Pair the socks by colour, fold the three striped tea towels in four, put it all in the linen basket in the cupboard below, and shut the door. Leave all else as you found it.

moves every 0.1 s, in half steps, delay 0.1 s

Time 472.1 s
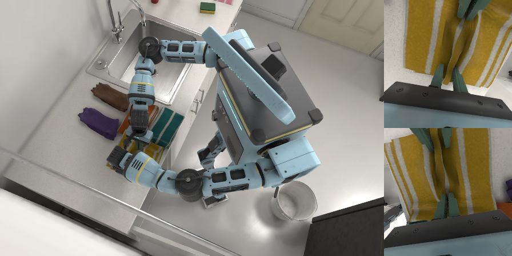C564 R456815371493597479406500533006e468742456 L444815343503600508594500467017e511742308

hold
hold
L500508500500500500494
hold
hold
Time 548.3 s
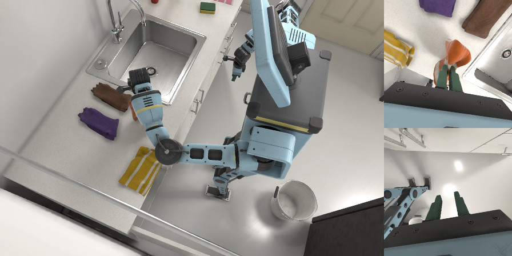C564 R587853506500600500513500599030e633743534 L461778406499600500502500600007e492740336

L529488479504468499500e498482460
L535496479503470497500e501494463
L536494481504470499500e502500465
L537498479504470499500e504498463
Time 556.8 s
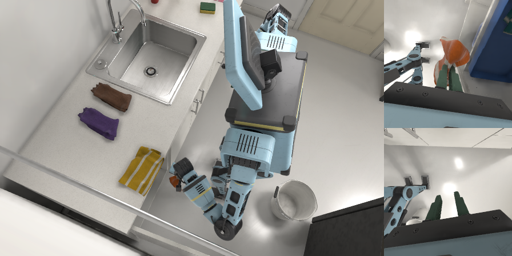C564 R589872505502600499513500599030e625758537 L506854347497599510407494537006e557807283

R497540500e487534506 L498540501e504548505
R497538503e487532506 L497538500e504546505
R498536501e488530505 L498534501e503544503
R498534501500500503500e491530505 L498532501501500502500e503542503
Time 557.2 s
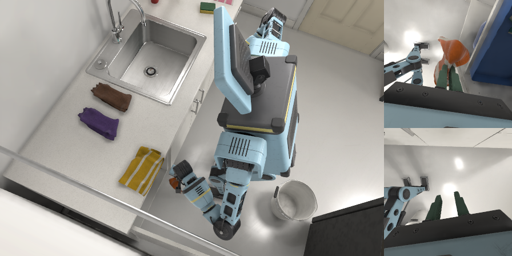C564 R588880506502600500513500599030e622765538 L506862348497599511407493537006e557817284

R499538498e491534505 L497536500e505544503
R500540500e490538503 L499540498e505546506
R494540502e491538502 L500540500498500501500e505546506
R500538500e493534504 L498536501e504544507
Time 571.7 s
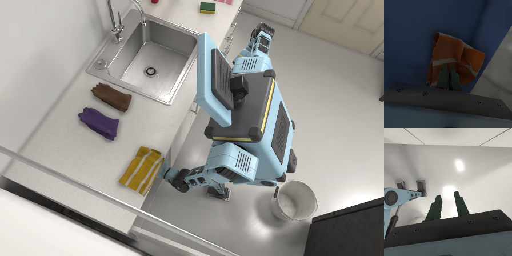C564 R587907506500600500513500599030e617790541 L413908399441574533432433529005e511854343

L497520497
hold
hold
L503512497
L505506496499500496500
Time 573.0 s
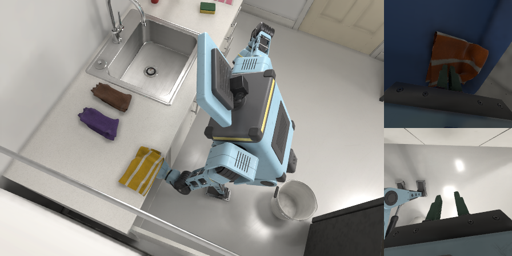C564 R587907506500600500513500599030e617790541 L421909396451582530424443532005e513856340

L531508487493500485500
L531508487494500484500
L530508489494500484500
L530508489493500485500
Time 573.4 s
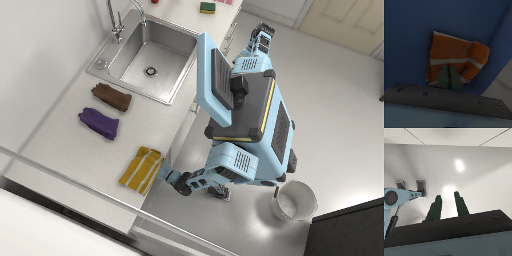C564 R587907506500600500513500599030e617790541 L427909394460588526419453534005e514856338

L531508487493500485500
L531508487494500484500
L524508491496498485500
L518508493497498490500
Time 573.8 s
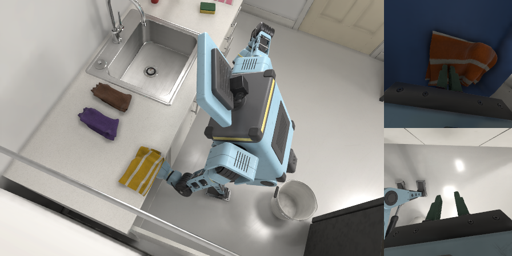C564 R587907506500600500513500599030e617790541 L433909392468592523415462536005e515857338

hold
hold
hold
L511508494497500497500e498498491
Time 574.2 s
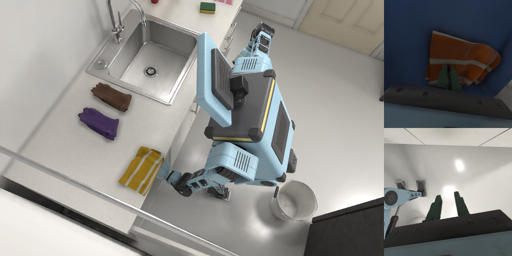C564 R587907506500600500513500599030e617790541 L434909392470593522414463535005e515857338

L519508492496500493500
L524508491497500490500
L525508492497500490500
L524508491496500493500
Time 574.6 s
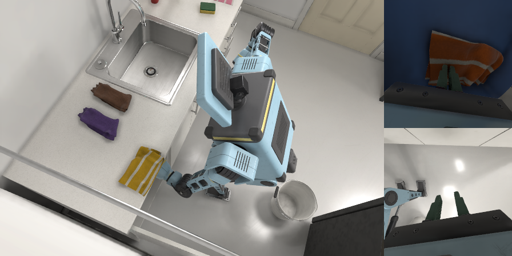C564 R587907506500600500513500599030e617790541 L438909390474595520412469536005e515857336

L522506492496500493504
L515490493499500498500
L505472496504500507511
L496456498508500516500
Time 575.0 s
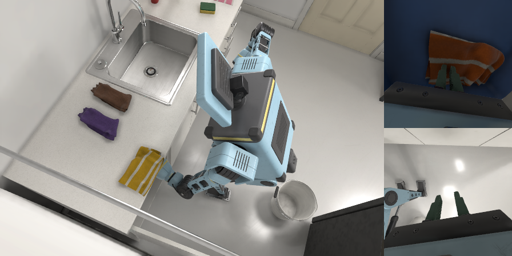C564 R587907506500600500513500599030e617790541 L440906389474595520412468536017e517858334

L494452499509500521508
L496454498509500524500
L497460497509500526507
L502466496510500528500
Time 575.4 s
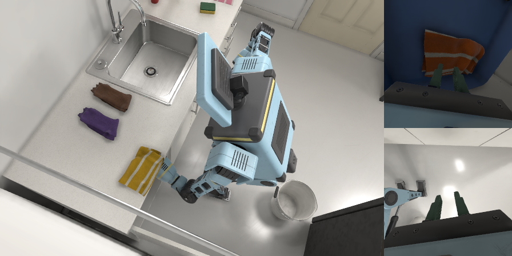C564 R587907506500600500513500599030e617790541 L439897389458587526420451534032e523860328

L505468493510498528508
L506474492510498528500
L509480492510500525504e541508468
L511486494508500519500e534504475
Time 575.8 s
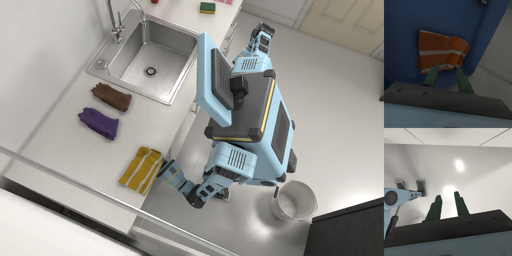C564 R587907506500600500513500599030e617790541 L441891387441574532431433529044e533862322

L507492496504500515500e525504487
hold
L502500499501500502500
hold
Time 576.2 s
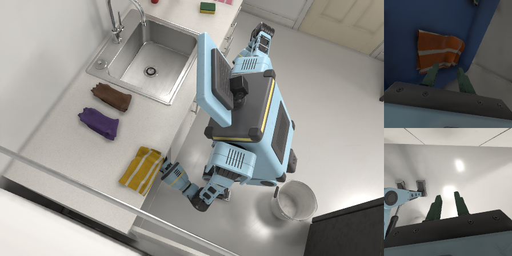C564 R587907506500600500513500599030e617790541 L442889387436569534436428527044e536862320

hold
L519496485500498503500
L539490465501496507504
L559486449499496511500
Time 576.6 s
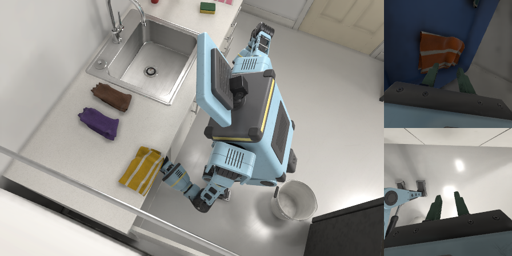C564 R587907506500600500513500599030e617790541 L446889383434568533437427526045e541863317

L570484437499494511506e585490443
L576490435498494507500e586480437
L579496435496496498500
L580502434492498484500
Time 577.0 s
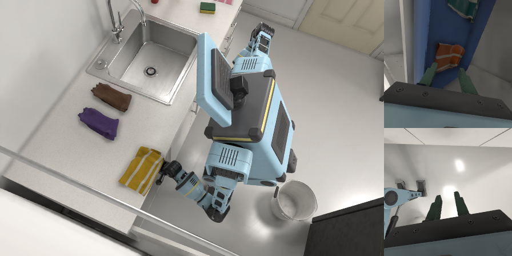C564 R587907506500600500513500599030e617790541 L462886369430565529439424525051e560859304

L583506434487500472503
L580508439486500467500e520462442
L574508445485502469500e507462445
L563506453483510473500
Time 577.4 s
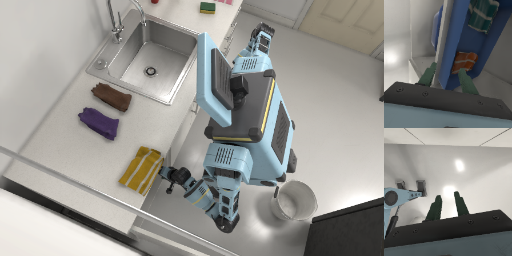C564 R587907506500600500513500599030e617790541 L480887355446581522425442532054e565851291

L555506460481516474500
L550504464480520475500
L550504466481520477503
L545502470481520477500
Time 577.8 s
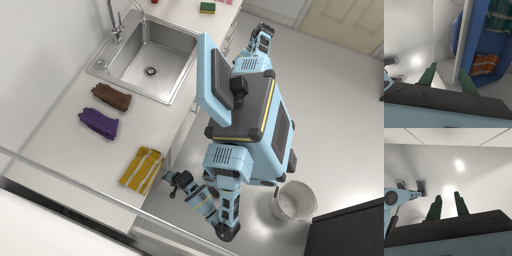C564 R587907506500600500513500599030e617790541 L491888347464592516422461550057e563843282

L541502471481520477500
L535502476481520477500
L529500481481520480500
L518500488484516484500e462490492
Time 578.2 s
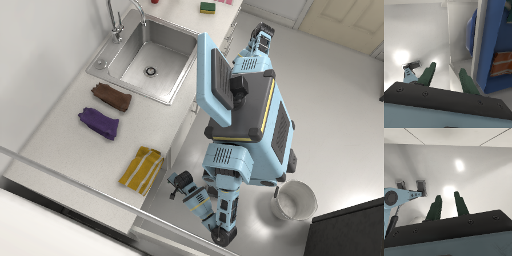C564 R587907506500600500513500599030e617790541 L499888342482598506426482565057e556839277

L509500492490512488500
L505500496
hold
hold
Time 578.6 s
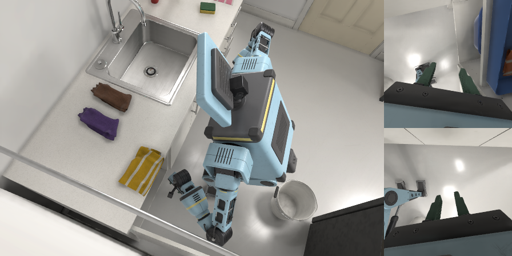C564 R587907506500600500513500599030e617790541 L501888341487599502429489570057e552838277

hold
R500498500 L500498500
R500490500501500502500e502490499 L498490501e506500508
R498480501e504480499 L498480501e510496512
R498470501e504472499 L498470501e512486511
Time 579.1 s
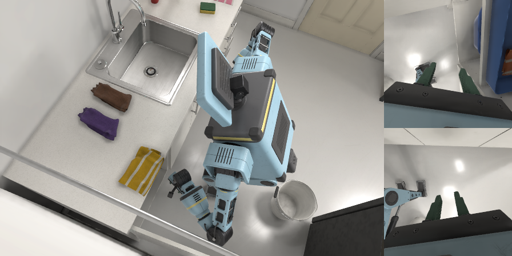C564 R587905506500600501513500599030e617788541 L500885341487599503429489570057e553837278

R497462500e504462499 L500462500e510478510
R499454498e503454500 L500454500e509476511
R500448500e500448500 L498448501e506474511
R498450501498500501500e503450500 L497450500e505470509
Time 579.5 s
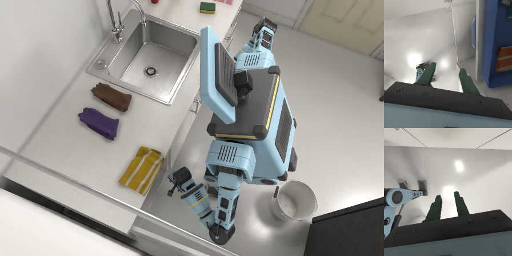C564 R586894506500600501513499599030e617778541 L500875341487599503429489570057e555832280

R498456501e509458498 L497456500e506468508
R498456501e509458498 L500454500498500501500e506466508
R500456500e507460496 L500454500e508466506
R500456500500500500500e509460498 L498456501501500502500e507464505
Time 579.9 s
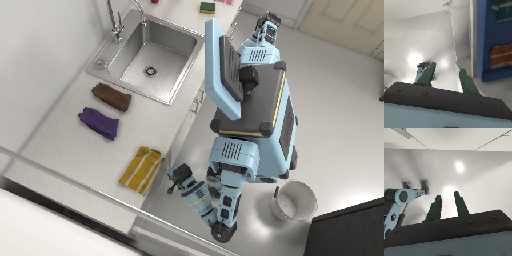C564 R586884506499600500513500599030e619768540 L500865341487599502429489570057e556825282

R497458500501500502500e510464497 L498460501e507464505
R499458498e510464497 L500458500e506466508
R500456500e512462495 L500456500e505466509
R498456501e513462494 L498454501e504464507
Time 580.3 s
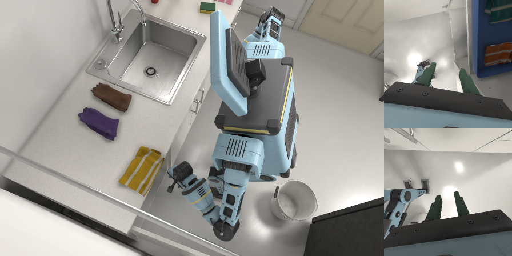C564 R586875506498600500513500599030e621760539 L500855341486599503429488570057e557817284

R497456503e516464494 L497456500e506464508
R500458500500500500500e518466493 L499458498e509462508
R498458501e519466492 L500458500e509462508
R500458500e522468492 L501456502500500503500e508462509
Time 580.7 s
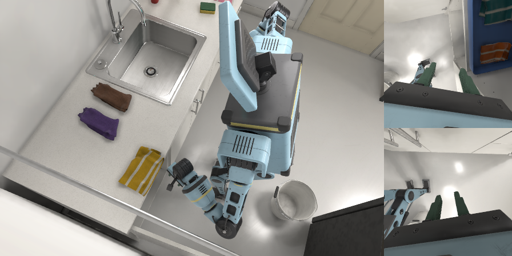C564 R585865507498600501513500599030e625752538 L499845341486599503429488570057e559809286

R500458500e524470491 L500458500e509464508
R503462500500500500500e525472490 L500462500500500500500e509466511
R500462500e527476488 L502462499e509468514
R503464497e528480487 L503466497499500498500e511470514
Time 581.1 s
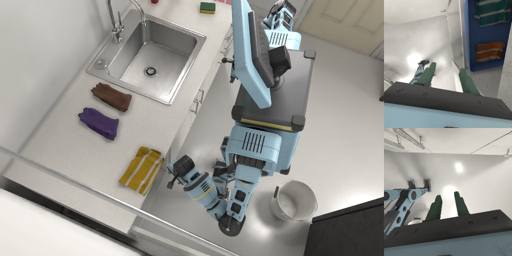C564 R585856507497600501513500599030e630745536 L499836341485599503430487570057e561801288

R507474496500500497500e531492485 L504476499e514474514
R506484498500500497500e524498488 L506488501500500497500e511484514
R510496497499500496500e512502493 L506500498499500496500e509498511
L506504498e505504506
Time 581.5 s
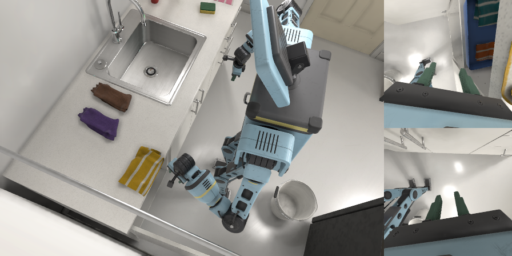C564 R587853506500600500512500599030e635745533 L501834341488599502429490570057e564798290

hold
R497496503
hold
hold
L498476501498506501500
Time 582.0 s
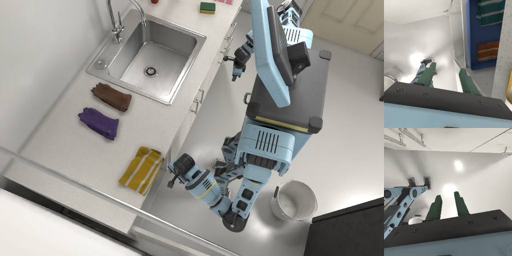C564 R587853506500600500512500599030e635745533 L501833341488599502429490570057e564798291

L500448503498512501503e470486486
L499420506497518503500e441462463
L498404507495524504500e417440452
L495402507493526504500e411430454
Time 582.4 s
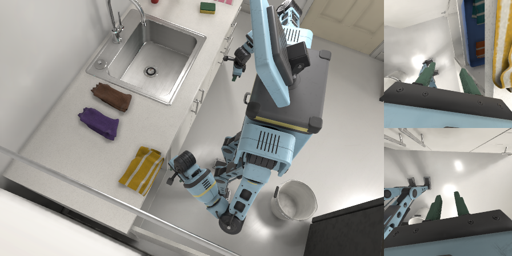C564 R587853506500600500512500599030e635744533 L501821342486599502437490577060e552790284

L494414505494526502500e420430465
L491432505496526501500e436438475
L487452506496528498500e446448485
L472460510497530497500e447448492
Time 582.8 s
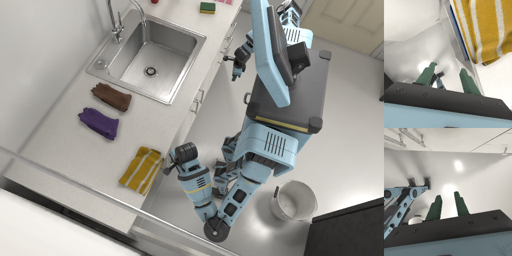C564 R587853506500600500512500599030e635744533 L499804343485599500454493589060e537777278

L457466514499530496500e443448497
L446472516501530494500e444450505
L439478517501530494503e446456510
L437478518499530496500e449458516
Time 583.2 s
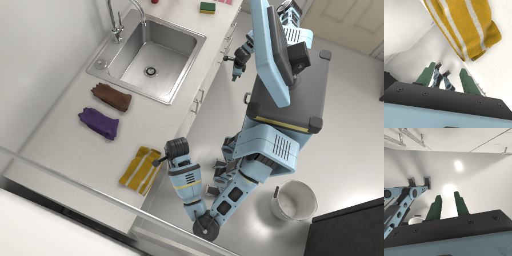C564 R587853506500600500512500599030e635744533 L489797346489599502475495597060e525766279

L442484517499530496500e454460520
L447490515499530496500e463466518
L456498513497530497500e471482519
L463506512499530498500
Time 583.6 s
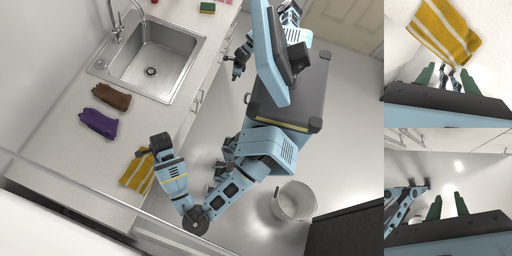C564 R587853506500600500512500599030e635744533 L477795349493600503498497600063e517760284

L468510511499530498500
L469518507497530500500
L471524509497530500500
L474530509497530500500
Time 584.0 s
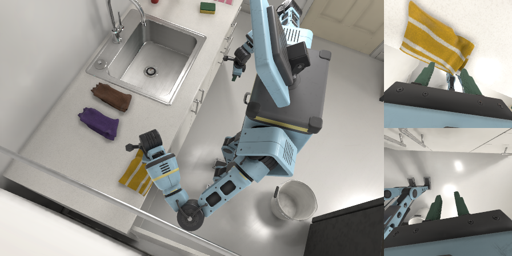C564 R587853506500600500512500599030e635744533 L470798352495600503521498598063e513761288

L475534508497530500500
L483532504499524498500
L490524503499518498500
L496514501
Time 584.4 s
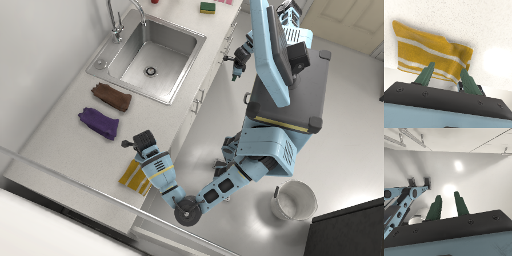C564 R587853506500600500512500599030e635744533 L465805353497600502540499592063e512762291

hold
L500500500
hold
L500500500
L500508500500502500500
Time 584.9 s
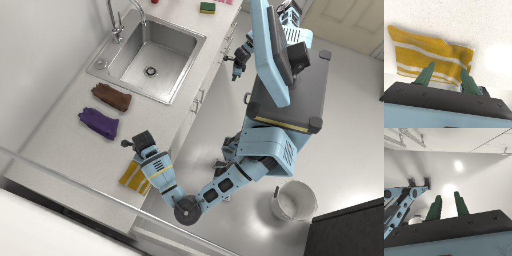C564 R587853506500600500512500599030e635744533 L465806353497600502542500591063e512763291

L500518500
L500522500
L499522498
L499522498
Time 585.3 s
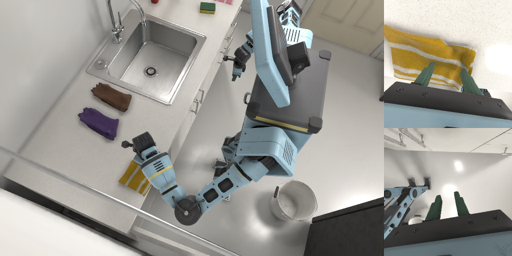C564 R587853506500600500512500599030e635744533 L465810353497600502543500590063e513764291

L500520500
L501518502
L500518500500500500497
L500514500500500500509
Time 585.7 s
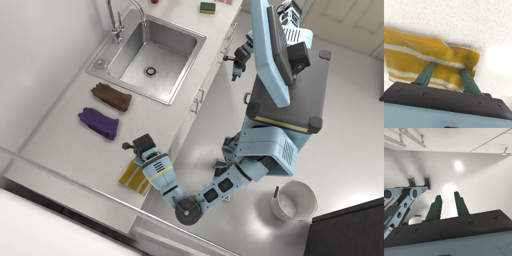C564 R587853506500600500512500599030e635744533 L465815353497600502543500590060e514766292

hold
hold
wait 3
L500506500498500501490
L500506500498500501490
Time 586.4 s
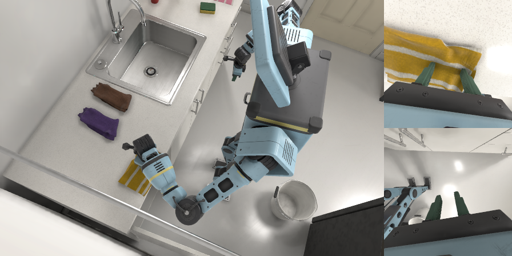C564 R587853506500600500512500599030e635744533 L465815353497600502543500590061e514766292

L500506500500500500497
L500506497
L500506497500500500491
L500506497500500500490
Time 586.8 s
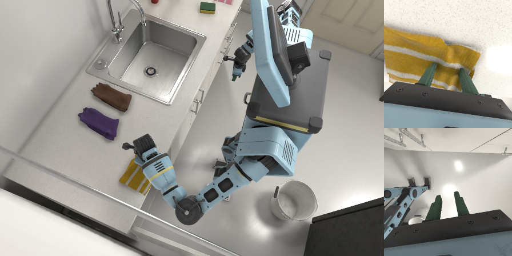C564 R587853506500600500512500599030e635744533 L465815353497600502543500590054e514766292

hold
hold
L500506500500500500493
hold
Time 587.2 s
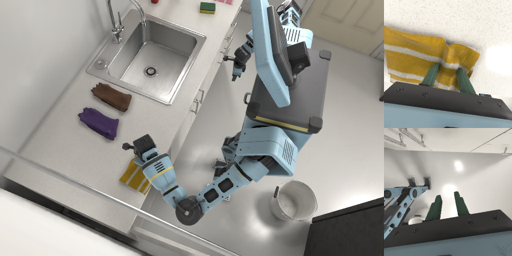C564 R587853506500600500512500599030e635744533 L465815353497600502543499590039e514766291

L500506500498500501490
L500506497498500501490
hold
hold
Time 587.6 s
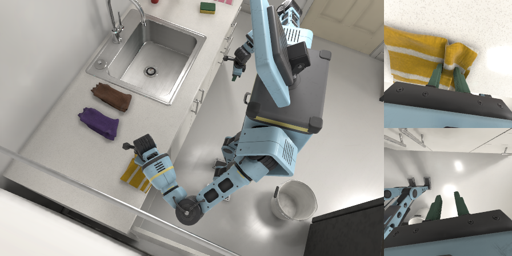C564 R587853506500600500512500599030e635744533 L465815353496600502543500590029e514766291

L500506500499500498493
hold
hold
L500504497500500500491
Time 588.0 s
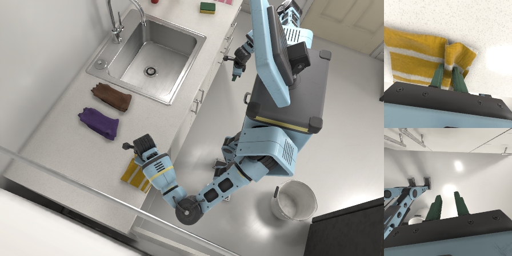C564 R587853506500600500512500599030e635744533 L465815353497600502543500590022e514766292

hold
hold
L499506498500500500492
L499506498500500500492
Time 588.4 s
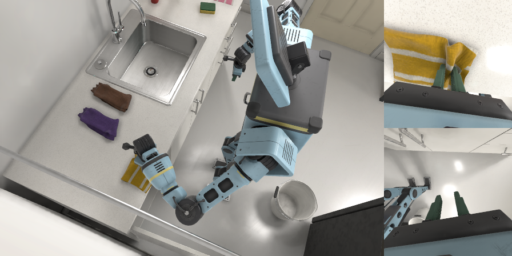C564 R587853506500600500512500599030e635744533 L465814353497600502543500590013e514766291

L502506499500500500496
L502506499498500501494
L500506500498500501494
hold
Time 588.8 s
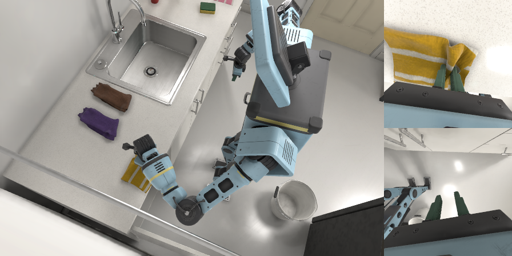C564 R587852506500600500512500599030e635744533 L465814353496600502543500590012e514766291

L500504500
hold
L500502500
hold
L500502500
hold
L500500500
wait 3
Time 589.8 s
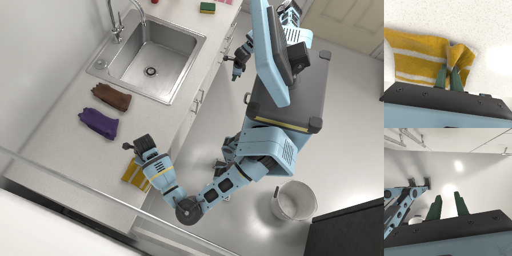C564 R587852506500600500512500599030e635744533 L465814353496600502543500590010e514765291

hold
hold
L500502500500500500495
hold
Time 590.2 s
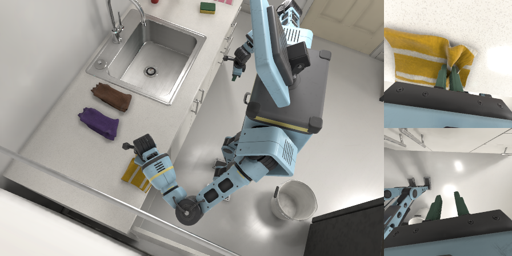C564 R587852506500600500512500599030e635744533 L465814353496600502543500590008e514765291

hold
L502496499
L500486497
L498476494
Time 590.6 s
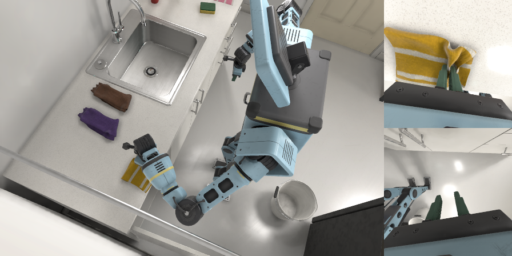C564 R587853506500600500512500599030e635744533 L465813353496600502543500590006e514765291

L499468493
L501466492
L499466493
L499466493
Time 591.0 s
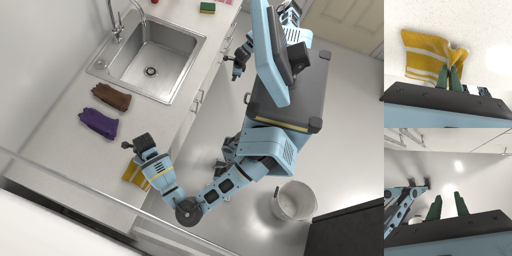C564 R587852506500600500512500599030e635744533 L465805351496600502543500590006e513762290

L501468494
L501474494499500498500
L499482496
hold
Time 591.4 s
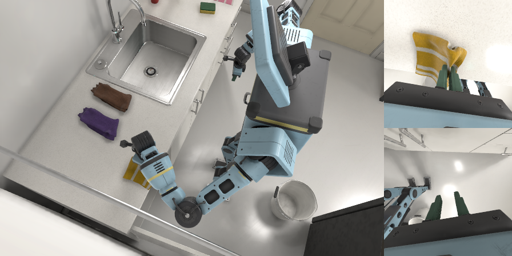C564 R587852506500600500512500599030e635744533 L464800350496600501543500590006e512760289

hold
hold
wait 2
L501486494500496500500
L498472488502494499500
